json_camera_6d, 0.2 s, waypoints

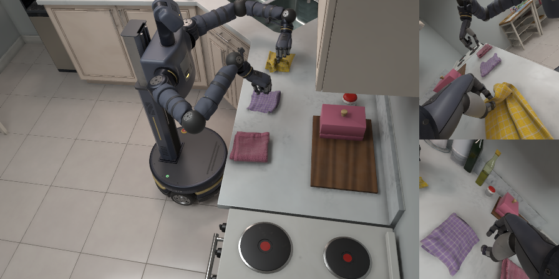R 238 -213 1652, 16 63 76, 98 -1 -21, 12, tips 15 28 125, 15 66 126, 7 44 74, -10 40 66, -22 39 60. L 358 -409 1896, 4 79 61, 32 -58 75, 0, tips 15 -38 124, 16 -53 125, 7 -45 63, -10 -43 56, -22 -42 51. Base. Camera 2196, -11 -63 -77
{"right": {"position": [0.238, -0.213, 1.652], "rotation": [0.125, -0.775, 0.620, 0.979, -0.007, -0.206], "gripper": 0.012, "thumb": [0.015, 0.028, 0.125], "index": [0.015, 0.066, 0.126], "middle": [0.007, 0.044, 0.074], "ring": [-0.010, 0.040, 0.066], "little": [-0.022, 0.039, 0.060]}, "left": {"position": [0.358, -0.409, 1.896], "rotation": [-0.946, -0.169, 0.277, 0.322, -0.584, 0.745], "gripper": 0.000, "thumb": [0.015, -0.038, 0.124], "index": [0.016, -0.053, 0.125], "middle": [0.007, -0.045, 0.063], "ring": [-0.010, -0.043, 0.056], "little": [-0.022, -0.042, 0.051]}, "base": [0.000, 0.000, 0.000]}

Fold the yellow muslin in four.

{"right": {"position": [0.238, -0.214, 1.652], "rotation": [0.125, -0.775, 0.620, 0.979, -0.007, -0.206], "gripper": 0.012, "thumb": [0.015, 0.027, 0.125], "index": [0.015, 0.066, 0.126], "middle": [0.007, 0.044, 0.074], "ring": [-0.010, 0.040, 0.066], "little": [-0.021, 0.039, 0.060]}, "left": {"position": [0.363, -0.414, 1.907], "rotation": [-0.943, -0.175, 0.282, 0.332, -0.539, 0.774], "gripper": 0.000, "thumb": [0.017, -0.058, 0.116], "index": [0.020, -0.035, 0.117], "middle": [0.007, -0.045, 0.063], "ring": [-0.011, -0.043, 0.056], "little": [-0.022, -0.041, 0.051]}, "base": [0.000, 0.000, 0.000]}
